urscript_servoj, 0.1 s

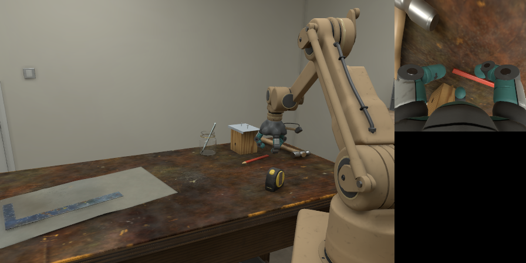R joints 66 46 124 1 86 -120, 301 -597 51, 5 -5 -100, 59 81 -1, 55, tips 0 -38 113, 33 19 113, -33 19 113. Torso joints 106. Camera 152 571 413, 37 -90 -25, -92 -38 -1
servoj([1.1528, 0.8020, 2.1616, 0.0261, 1.5007, -2.0983])
rq_move(149)
set_thumb([0.000, -0.038, 0.113])
set_index([0.033, 0.019, 0.113])
set_middle([-0.033, 0.019, 0.113])
set_torso([0.106])

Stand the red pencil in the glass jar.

servoj([1.1456, 0.8578, 2.1927, 0.0265, 1.4998, -2.0999])
rq_move(148)
set_thumb([0.000, -0.039, 0.114])
